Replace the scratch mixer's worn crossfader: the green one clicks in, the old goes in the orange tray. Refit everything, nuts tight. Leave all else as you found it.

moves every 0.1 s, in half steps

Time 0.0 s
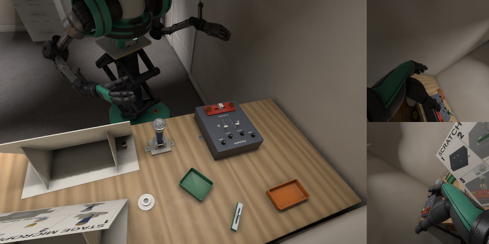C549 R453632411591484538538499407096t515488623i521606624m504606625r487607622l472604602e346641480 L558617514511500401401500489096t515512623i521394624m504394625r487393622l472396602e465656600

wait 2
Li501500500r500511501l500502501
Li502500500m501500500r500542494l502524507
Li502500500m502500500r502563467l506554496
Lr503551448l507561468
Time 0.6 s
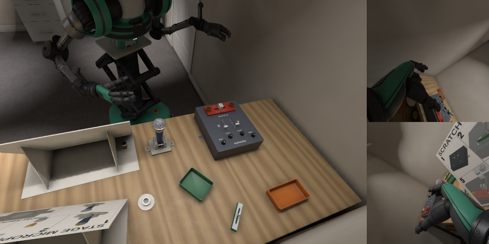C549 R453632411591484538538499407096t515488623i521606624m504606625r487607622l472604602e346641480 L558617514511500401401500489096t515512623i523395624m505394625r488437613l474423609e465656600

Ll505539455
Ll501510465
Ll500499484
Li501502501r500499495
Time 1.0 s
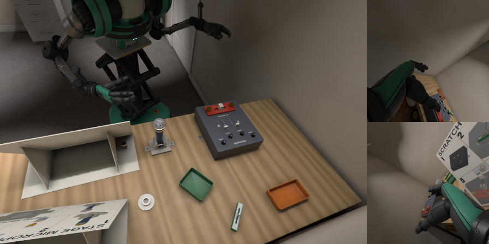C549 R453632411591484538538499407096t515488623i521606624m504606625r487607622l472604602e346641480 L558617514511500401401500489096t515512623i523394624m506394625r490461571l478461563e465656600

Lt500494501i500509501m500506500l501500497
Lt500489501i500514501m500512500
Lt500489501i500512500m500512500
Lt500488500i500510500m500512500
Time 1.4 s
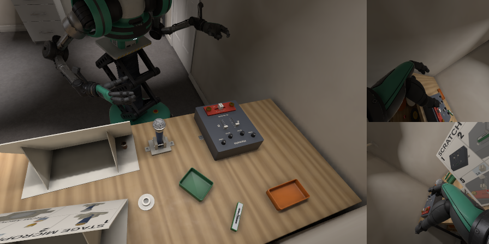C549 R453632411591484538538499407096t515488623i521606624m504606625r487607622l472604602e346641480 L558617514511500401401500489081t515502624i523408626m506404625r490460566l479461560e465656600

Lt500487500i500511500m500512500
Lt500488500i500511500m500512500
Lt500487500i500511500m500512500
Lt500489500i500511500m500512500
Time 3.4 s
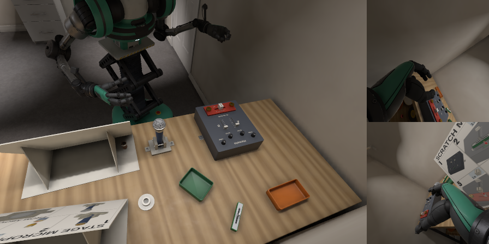C549 R452632407593484531532499405096t515488623i521606624m504606625r487607622l472604602e350641483 L563616504504500400400501496033t515477624i523430625m506430625r490460566l479461560e476656595

B540513450
B543514445
B544514444
B543514446
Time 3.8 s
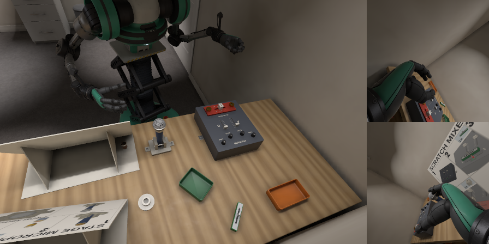C549 R450632397597484516517499401096t515488623i521606624m504606625r487607622l472604602e360641488 L575617474488500401401500512033t515477624i523430625m506430625r490460566l479461560e502656578

B539513450
B533512457
B526509466
B518506478
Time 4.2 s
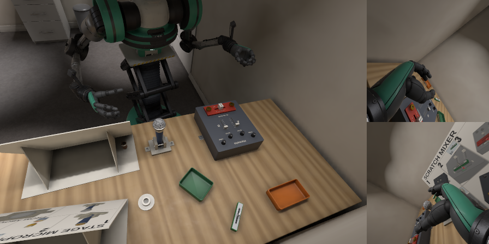C549 R447633389599484504504499400096t515488623i521606624m504606625r487607622l472604602e369641491 L581617450476500403403500524033t515477624i523430625m506430625r490460566l479461560e522656562

B508503490
hold
hold
hold
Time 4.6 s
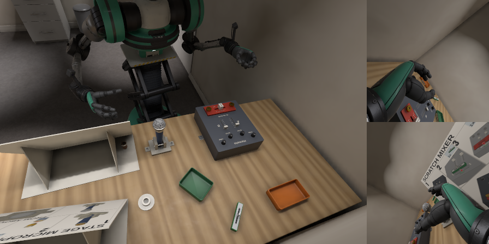C549 R446632388599484502502499400096t515488623i521606624m504606625r487607622l472604602e370641491 L580616447474500403403500526033t515477624i523430625m506430625r490460566l479461560e525656560

hold
hold
hold
hold
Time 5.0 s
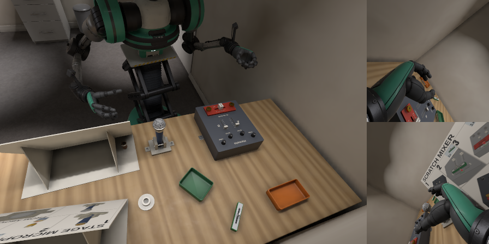C549 R446633388599484502502499400096t515488623i521606624m504606625r487607622l472604602e370641491 L581617446474500403403500526033t515477624i523430625m506430625r490460566l479461560e524656560

hold
hold
hold
L497500497500502498500
L491498490503504495500e509502494
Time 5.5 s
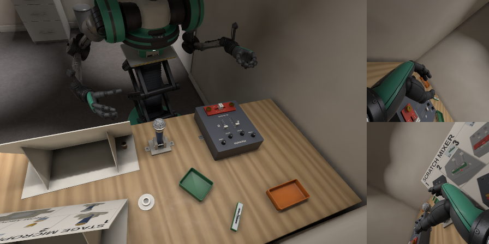C549 R446633388599484502502499400096t515488623i521606624m504606625r487607622l472604602e370641491 L580617446474500404404501526033t515477624i523430625m506430625r490460566l479461560e525656560

L484498477505510488500e517506486
L475496463506516482500e528506479
L464498451508520473500e537506475
L453496443508526465500e546506468
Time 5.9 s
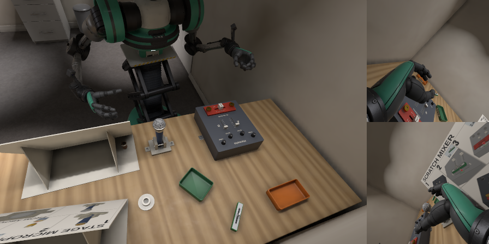C549 R446633388599484502502499400096t515488623i521606624m504606625r487607622l472604602e370641491 L575617439464508407408512537033t515477624i523430625m506430625r490460566l479461560e530658556

L444496437511530458500e555504462
L435496435511534450500e562500456
L429500435511538442500e567494453
L425504438511542434500e572488450
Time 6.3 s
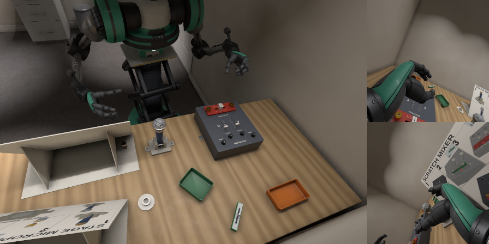C549 R446633388599484502502499400096t515488623i521606624m504606625r487607622l472604602e370641491 L560617426449531419429538559033t515477624i523430625m506430625r490460566l479461560e543658546

L425508444507544426500e576480447
L429516451506544420500e578474448
L437522460505546417500e577464451
L449526469502548415500e575456451
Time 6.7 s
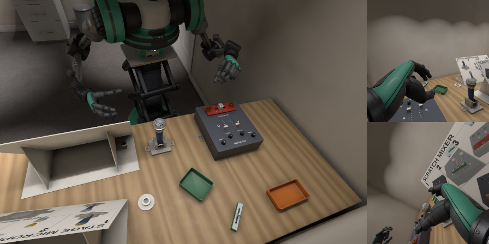C549 R446633388599484502502499400096t515488623i521606624m504606625r487607622l472604602e370641491 L545622416453563438482562577033t515477624i523430625m506430625r490460566l479461560e559652535

L463530476500548416500e570450456
L480536484499546418500e567446463
L498534490497546420500e561440471
L511532495496546425500e554440477
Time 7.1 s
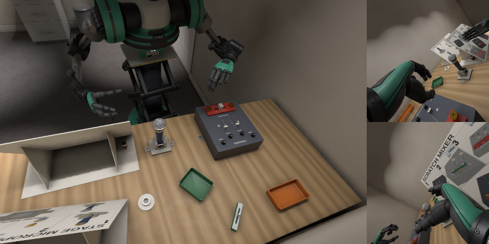C549 R446633388599484502502499400096t515488623i521606624m504606625r487607622l472604602e370641491 L542631413479584450546554571033t515477624i523430625m506430625r490460566l479461560e573641527

L525528500496542431500e547438482
L534526504498538439500e540442488
L538518505499536445500e533446492
L541514507499532453500e527452493
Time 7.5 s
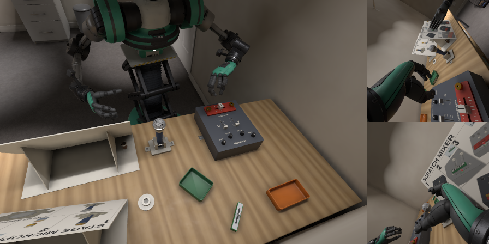C549 R446633388599484502502499400096t515488623i521606624m504606625r487607622l472604602e370641491 L549636413505586450583524550033t515477624i523430625m506430625r490460566l479461560e582628524

L539510507499528461500e522458499
L535508508499522469500e516466500
L528502506501516477500e513474501
L520502506501512485500e508482500
